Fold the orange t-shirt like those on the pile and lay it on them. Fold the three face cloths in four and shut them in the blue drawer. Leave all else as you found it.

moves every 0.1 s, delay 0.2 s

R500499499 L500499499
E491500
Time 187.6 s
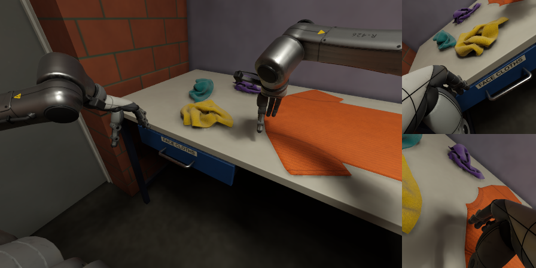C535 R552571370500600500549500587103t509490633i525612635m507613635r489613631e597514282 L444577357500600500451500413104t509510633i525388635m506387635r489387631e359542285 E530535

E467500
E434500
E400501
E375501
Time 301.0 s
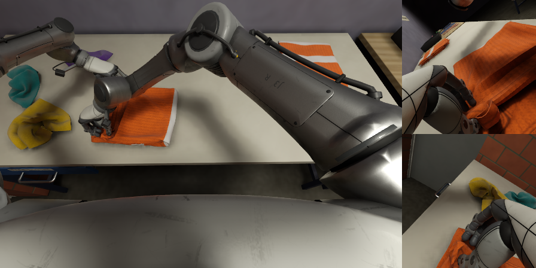C562 R406639323495599490400495505025t515529634i525571635m506571635r488572631e509548321 L410638378513599499401513505024t515469634i525429635m506429635r489429631e372558303 E500562

R499482499t499496500i500504500m500504500r500504500 L499482498500497502500t499504500i500497500m500497500r500496500
R500483499t500499500i500501500m500502500r500501500 L500483499500497502500t500501500i500499500m500499500r500499500
R501484499501500500500t499496500i500504500m500505500r500505500 L499484499500497502500t499504500i500496500m500496500r500496500
R501485499t500499500i500501500m500501500r500501500 L500485499500496502500t500501500i500499500m500499500r501500500
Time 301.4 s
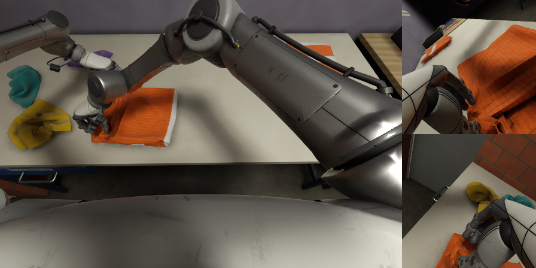C562 R406632323495599491400495505032t515527634i525575635m506575635r488575631e509542322 L409632378510599500401510501029t515472634i525427635m506427635r488426631e369553301 E500562

R501486499t499496500i500504500m500503500r500504500 L499486499500496502500t499503500i500497500m500497500r500497500
R501499499t500499500i500501500m500501500r500501500 L501499498500500500500t500501500i500499500m500499500r500499500
Rt500497500i500502500m500503500r500502500 Lt499504500i500496500m500496500r500496500
Ri500501500 Lr500497500
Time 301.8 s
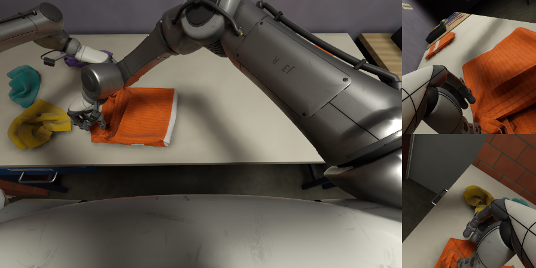C562 R405628323495600492400495505038t514524634i525578635m506578635r488579631e509538322 L408628378508600500400508497035t514475634i525424635m506424635r489423631e368551300 E500562

Rm500501500
hold
Ri500501500r500501500
R508498499501501500500t499496500i500504500m500504500r500504500 L501498499
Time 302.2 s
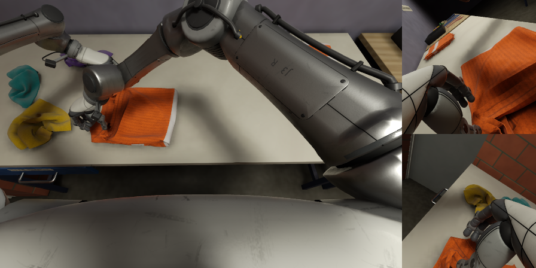C562 R405629323495599491400495505040t514522634i525579635m506579635r488579631e509539321 L409629377509600500400509498041t514478634i525421635m506421635r489420631e368551300 E500562

R517497500t500499500i500501500m500501500r500501500
R529495501502503499500t500497500i500502500m500503500r500503500
R540494502502504498500t500499500m500500501r500501500
R546493503502504498500m500501500
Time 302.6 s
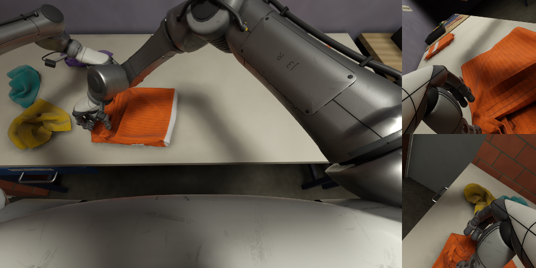C562 R414628324495600494400496509045t514520634i525581635m506582635r488582631e513533323 L409629377509600500400509498041t514478634i525421635m506421635r489420631e368551300 E500562

R548494504503504498500t500501500m500499500r500499500
R547494505503505497500i500499500
R546494506502505497500
R546494506502504497500
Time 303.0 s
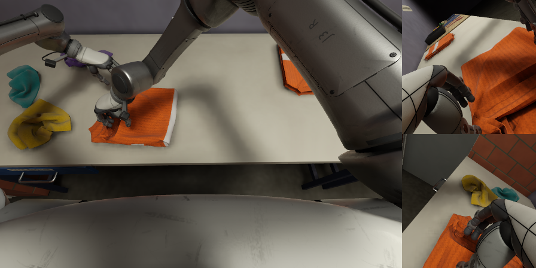C562 R432626326497600498401497515045t514520634i525582635m506582635r488582631e523518326 L408629377509600500400509498041t514478634i525421635m506421635r489420631e368551300 E500562

R546494506502505498500
R546494508501506499500t500499500i500501500
R545493510500507499500m500501500r500501500
R545494512499508499500
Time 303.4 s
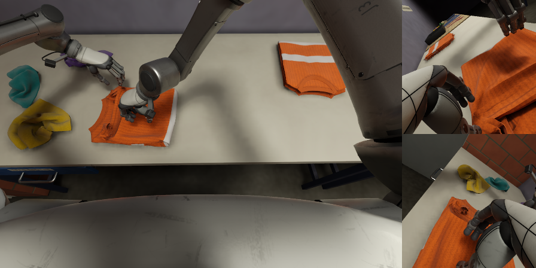C562 R454623330499600501403498524045t514520634i525582635m506581635r488582631e534508327 L408629378509600500400509498041t514478634i525421635m506421635r489420631e368551300 E500562

R545494514500508499500
R545494516500507499500
R543494517500507499500
R543494519499508499500t500499500i500501500m500501500r500501500
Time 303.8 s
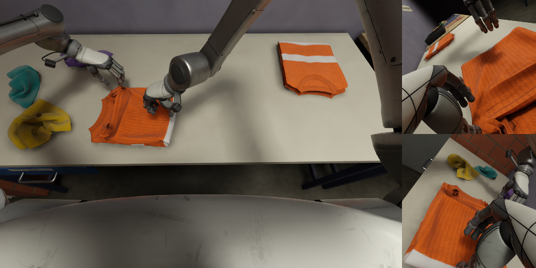C562 R470621336499600501406499533046t513520634i525582635m506582635r488583631e549503328 L408629378509600500400509498041t514478634i525421635m506421635r489420631e368551300 E500562

R543493521500508500500
R543494521500508500500t500499500i500501500
R542494522500508500500
R537494520500506499500
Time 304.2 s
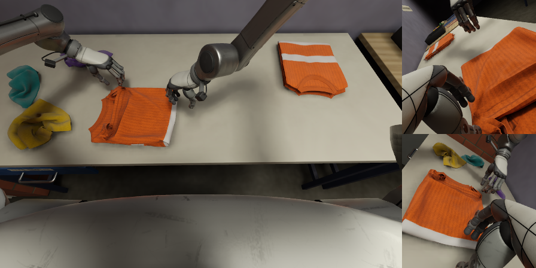C562 R488619345499600501410499544048t513519634i525583635m506583635r488584631e567502327 L408629377509600500400509498041t514478634i525421635m506421635r489420631e367551300 E500562

R528495516500505499500
R516497510
R507498504500501500500
R502499500
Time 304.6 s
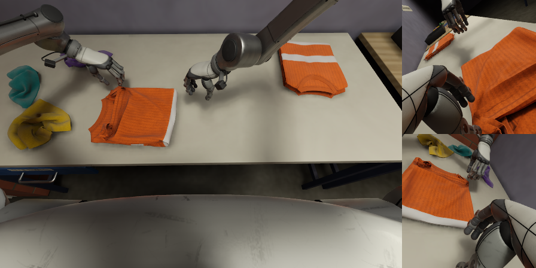C562 R500617352500600500414500551048t513519634i525583635m506583635r488584631e578502325 L408629377509600500400509498041t514478634i525421635m506421635r489420631e367551300 E500562

hold
Lm500501500
L504500497500500501500t500503500i500497500m500497500r500497500
L509501495500501502500t500499500i500501500m500501500r500501500
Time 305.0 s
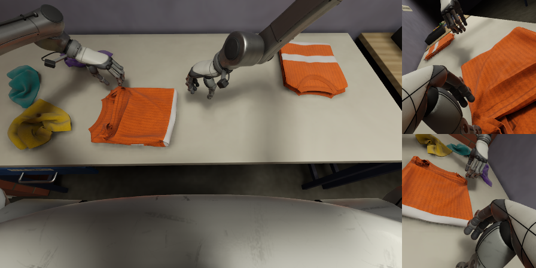C562 R501617352500600500414500551048t513519634i525583635m506583635r488584631e579502325 L408629377509600500400509498041t514478634i525421635m506421635r489420631e367551300 E500562

L514504493501502503500t500499500i500501500m500501500r500501500
L517506491501503504500i500501500m500501500r500501500
L518508490500504505500t501497500i500502500m500502500r500503500
L517508491501504505500t500496499m500501500r500505500
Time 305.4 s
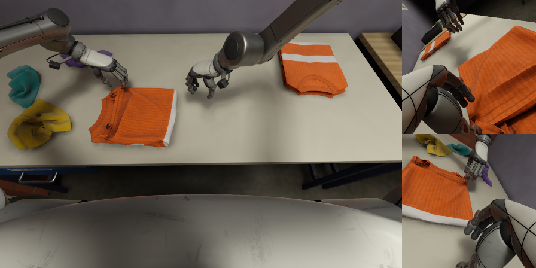C562 R501617352500600500414500551048t513519634i525583635m506583635r488584631e579502325 L413631375504600500400504501040t514477634i525421635m506421635r489420631e367551299 E500562

L513508493501503505500t501487497i499507499m500504499r500505500
L508508495500503504500t500497500i500502500m500503500r500502500
L504508497500502503500t500499500i500502500m500501500r500501500e506503507
L502508498t500490498i500507499m500504500e505503506
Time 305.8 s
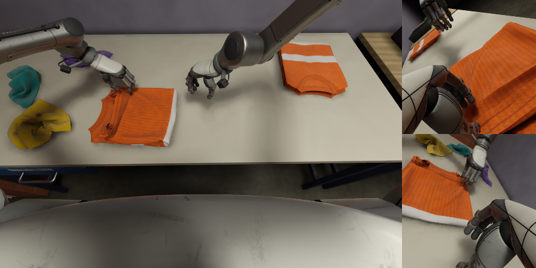C562 R500617352500600500414500551048t513519634i525583635m506583635r488584631e578502325 L417635373497600500400497506027t516469633i524426635m506424635r489425631e368552301 E500562

L501508499t500502500i500501500m500501500e505505505
L501508499t500496500i500502500m500502500r500503500
L501509499t499507502i500497501m500499501r499500500
L501510499r500499500
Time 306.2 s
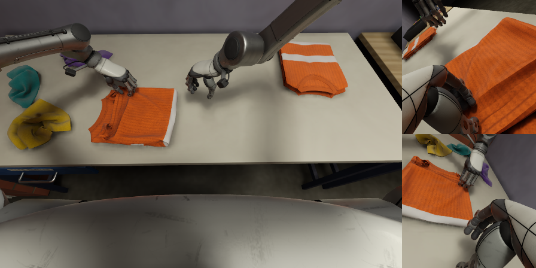C562 R500617352500600500414500551048t513519634i525583635m506583635r488584631e578502325 L418640372496600500400496506024t516468633i525428635m506427635r489427631e369553302 E500562

L501508499
L501505499
L501503499t500502500
Li500499500m500501499
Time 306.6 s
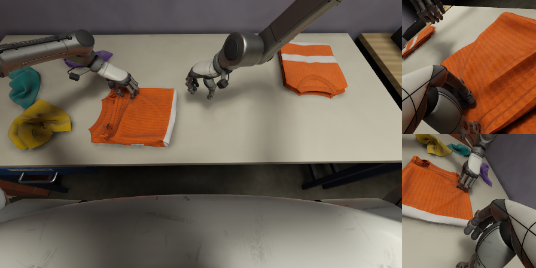C562 R500617352500600500414500551048t513519634i525583635m506583635r488584631e578502325 L418643372496600500400496507028t515471634i525427635m506426636r489425631e370555302 E500562

hold
Lt500502500i501498500
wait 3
L499500499t499505500i500495500m500497500r500498500
L498500499m500496501
L497500499500500499500t499508501i500492501m500493501r500496500
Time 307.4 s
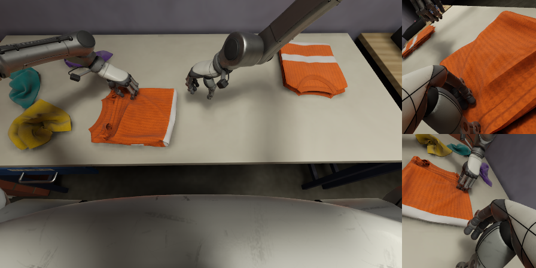C562 R500617352500600500414500551048t513519634i525583635m506583635r488584631e578502326 L418644373496600501400496507030t515473634i525426635m506426635r489425631e370556302 E500562

L497500499
L498500499t499509500i499491500m500493500r500495500
L498500499t499505500i499495500m500496500r500498500
L498500499500500500500t499507500i499492500m500494500r500496500
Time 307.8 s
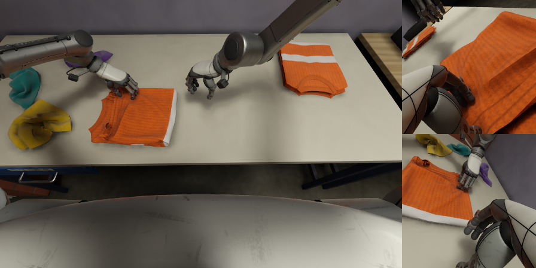C562 R500617352500600500414500551048t513519634i525583635m506583635r488584631e578502326 L416644373497600501400497507044t514479634i525420635m506419636r489420631e370556302 E500562

L498500499t499505500i500494500m500495500
L497500499t499508500i500492500m500492500r500495500
L497500499500500499500t499506500m500495500
L498500498t499507499i501492500m500493499r500495500
